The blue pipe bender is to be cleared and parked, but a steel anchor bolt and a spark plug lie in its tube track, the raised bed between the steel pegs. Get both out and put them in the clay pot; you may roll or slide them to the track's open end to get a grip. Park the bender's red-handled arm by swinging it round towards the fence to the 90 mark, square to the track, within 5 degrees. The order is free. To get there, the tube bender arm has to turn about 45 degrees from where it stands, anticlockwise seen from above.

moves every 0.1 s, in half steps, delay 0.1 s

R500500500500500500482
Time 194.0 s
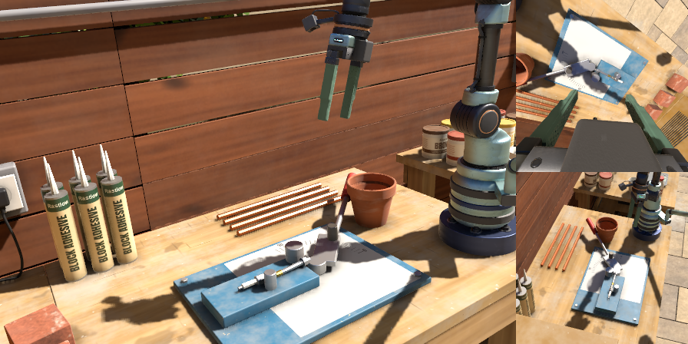C521 R532558461478597492443480420080

R496508515500506500500
R490522540498514501500
R486536568500524503500
R487546590498530504500
R490552600498534504500
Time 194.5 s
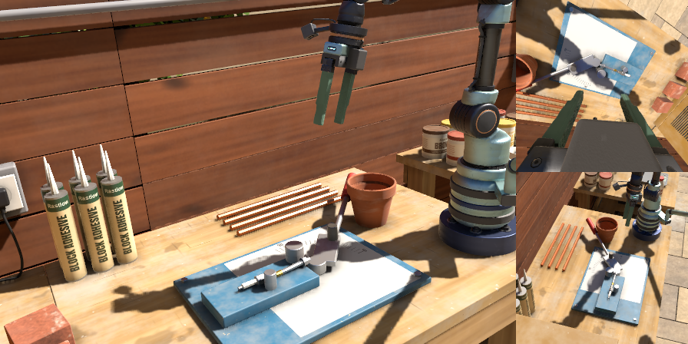C521 R530564471476597494434479428062

R494552605498536504500
R499554608500536503500
R506554611500536503500
R513554610500536503500
R519554608499538506500
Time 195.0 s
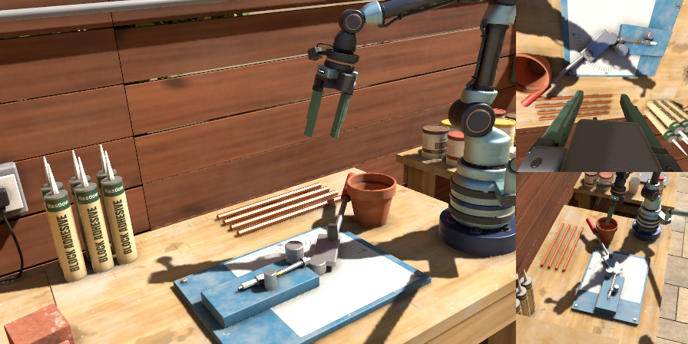C521 R529578496472596501416476452062

R526554608499538506500
R532556606501538504500
R538556604501538504500
R544556602501538504500
R550556600501538504500
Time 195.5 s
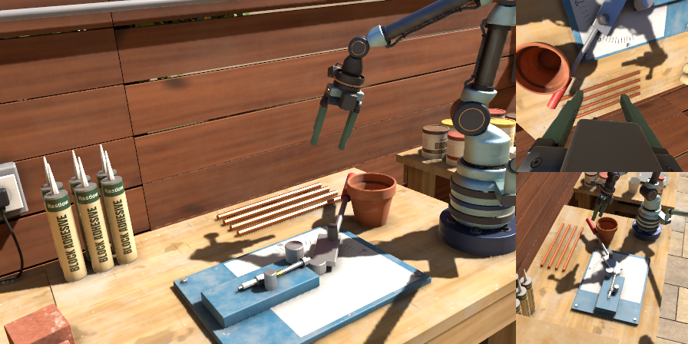C521 R537592521470595510406472483062

R557558595502538503500
R561558591502538503500
R563560587502538503500
R559570578502534503500
R551584567501528502500
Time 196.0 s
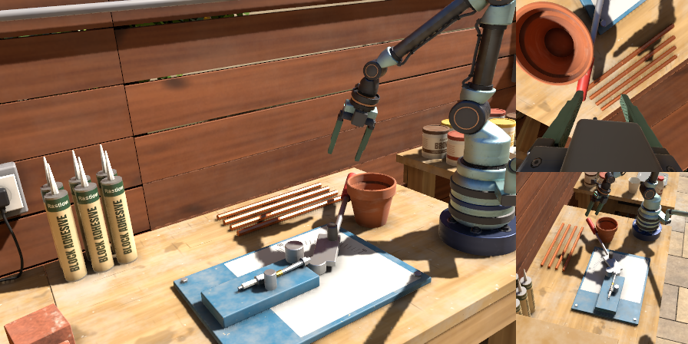C521 R550607543471594520406468515062

R536592551501520502500
R516590535501512502500
R504574522
R498556514
R499534508
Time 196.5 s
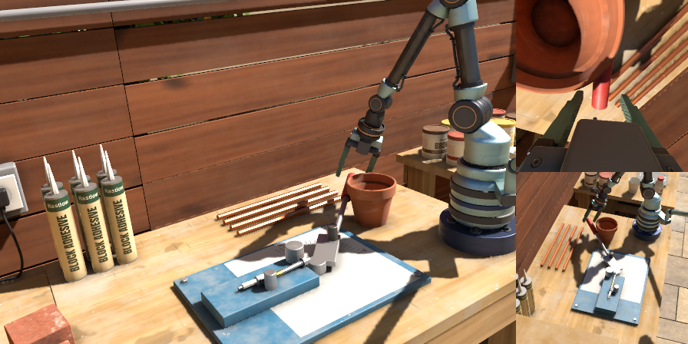C521 R555628552473593524409467526062

R501516504
hold
R500500500500500500464
hold
R500500500
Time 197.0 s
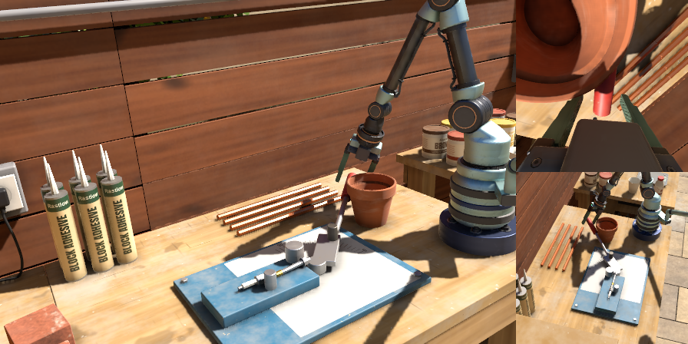C521 R555632553473593524409467526062

hold
hold
R502500499499500498497
hold
hold
R480500507504494502500
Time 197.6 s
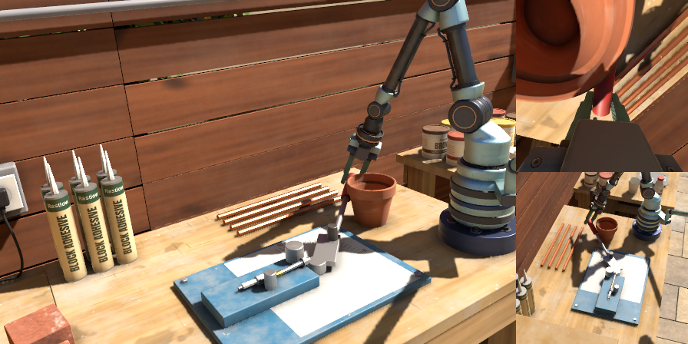C521 R555631553473593524409467526028

R455500516508486504500
R419498529513478508507
R390494533517474510500
R374492529520470513500
R366492525521468514500
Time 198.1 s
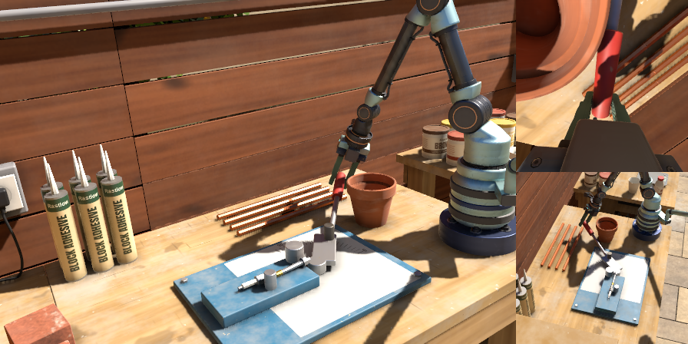C521 R544632557469592525407465513029

R364490515521468514500
R362490506519470516500
R360490497519470516500
R363490488519470516500
R364488479518470517500
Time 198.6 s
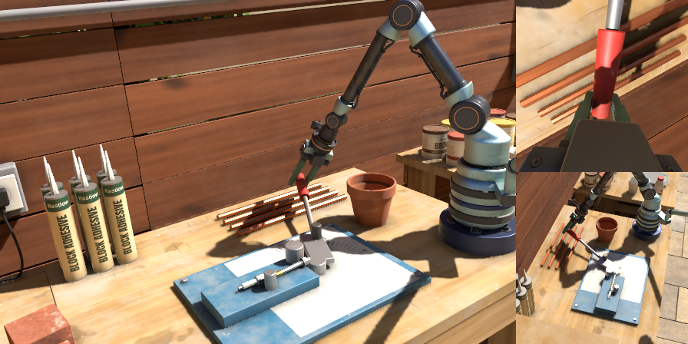C521 R515632560454584529411457484029

R367488473518472517500
R379488466515474516500
R392488463514478515500
R414488465511482512500
R434488469508486511539
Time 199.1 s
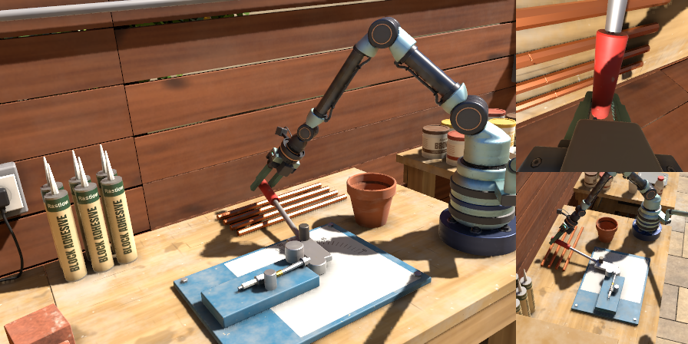C521 R488632555440575528422452461029

R458488477
hold
hold
hold
hold
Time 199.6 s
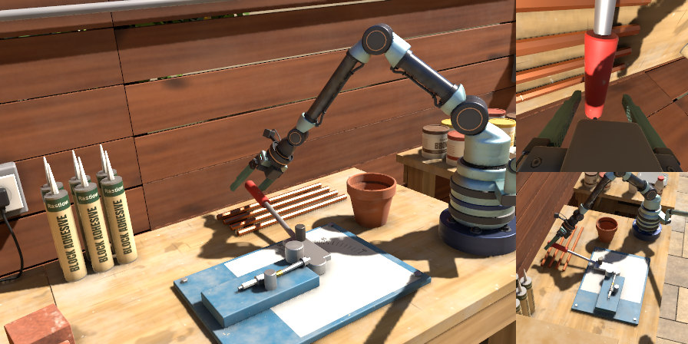C521 R479630552435571526427450454068

hold
hold
R517482492
R535462484
R552442469496502501500
R555436453491504502460
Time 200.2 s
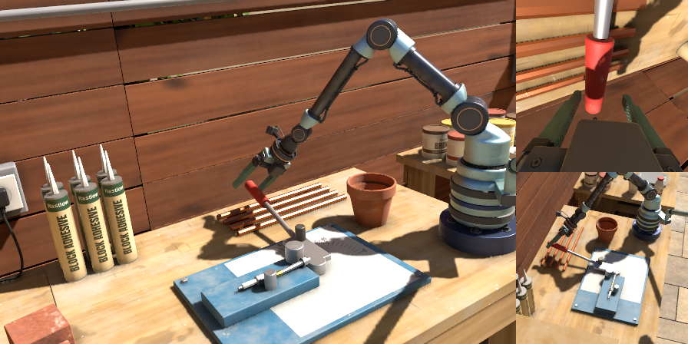C521 R481628550435571526427450454068

R545446434482510506460
R530462417473514508460
R514478412469518508460
R502490413466518508489
R496498415465518506500
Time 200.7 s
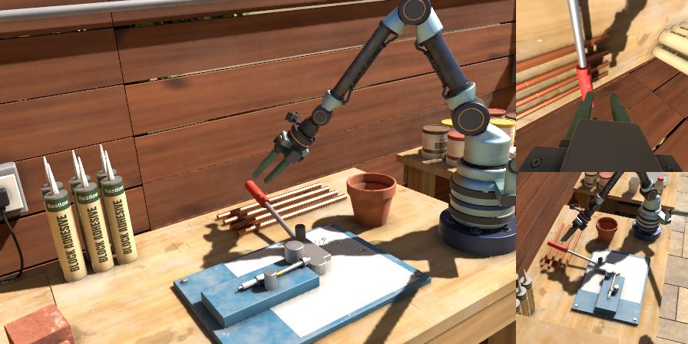C521 R493615533433572520426439471028

R493500415466518505500
R493500415466516505500
R492500413466518505500
R492498413465518504500
R492500413466518501500
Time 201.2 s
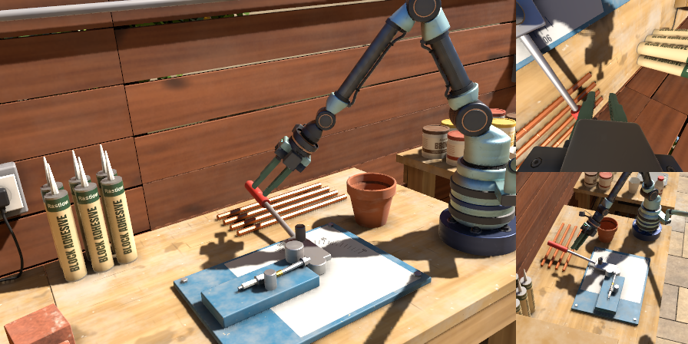C521 R492614512432573509427431503022

R493500415466518501500
R495500414466518501500
R495500414466518498500
R494500412466518498500
R495498414466518498500
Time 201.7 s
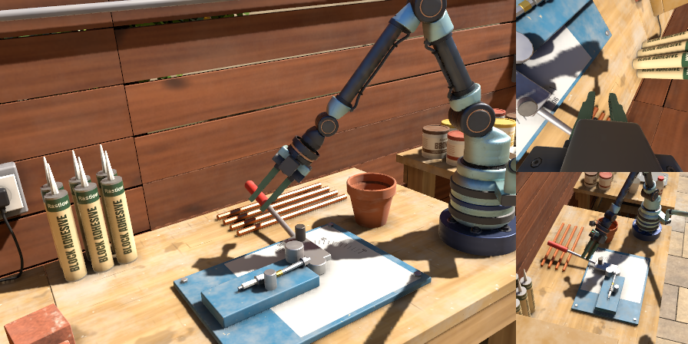C521 R491614491432574498430437535022

R497498412466518495500
R497500412468518494500
R495500414467518492500
R496500415467520492500
R496500415467520492500
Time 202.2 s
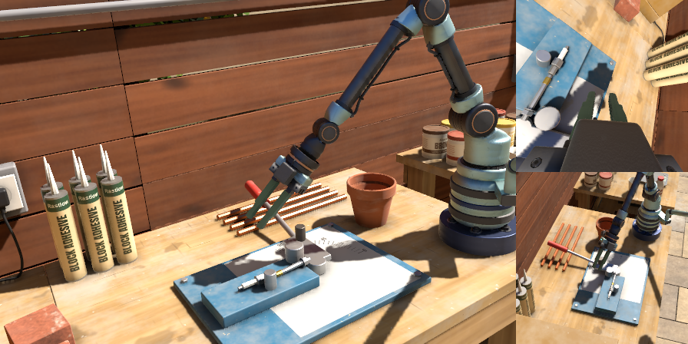C521 R489614469435575487436455562022

R496504415468520491500
R493510415470520490500
R489522423473518490500
R486534435478514491500
R486538455486508495500
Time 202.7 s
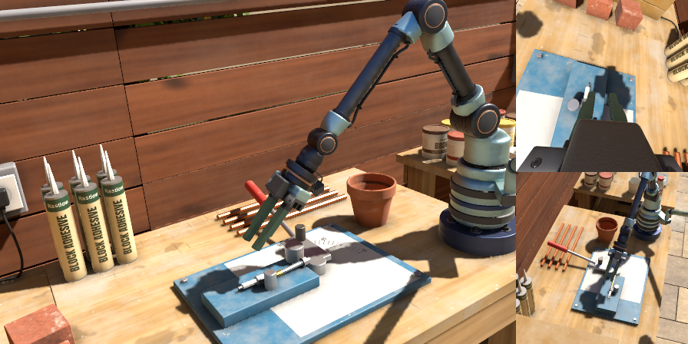C521 R488616449438575478447479582022

R488536474493504498500
R493522490
hold
hold
hold
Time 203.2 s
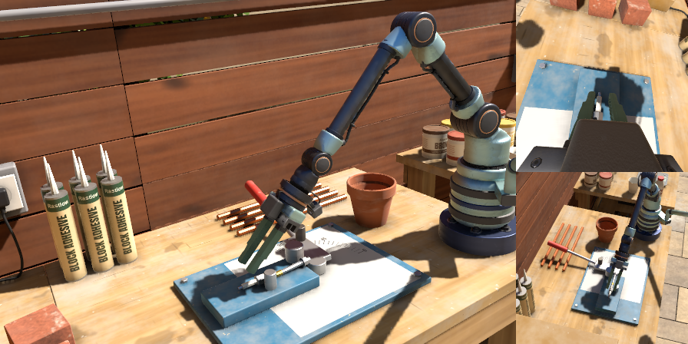C521 R485623443439576476450486585022

R495516496
R489534496
R488542494
R488538497
R489532496
R492524496
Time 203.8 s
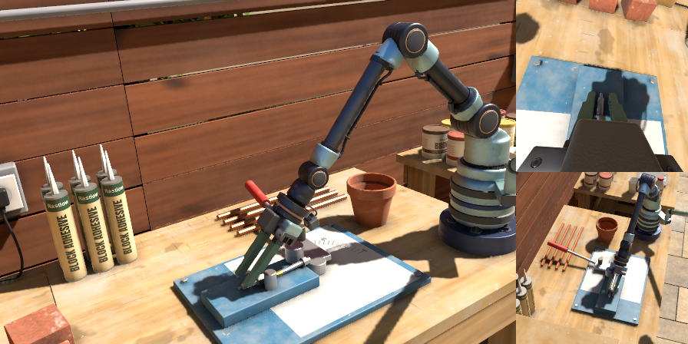C521 R483631441439576476450486585022

R496512498
hold
hold
R500500500501498502478
hold
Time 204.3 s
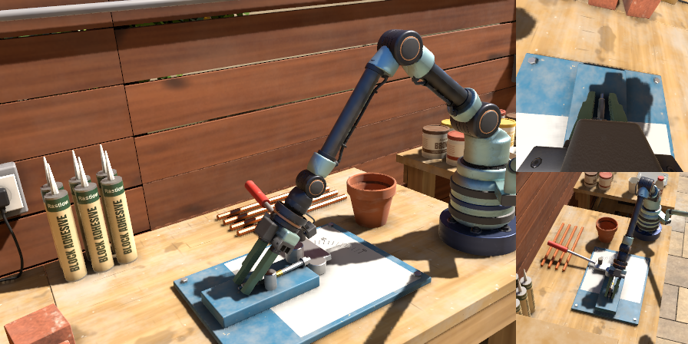C521 R482634441439575476450486585022

R500500500500500500500
hold
hold
hold
R501478502
R504452505
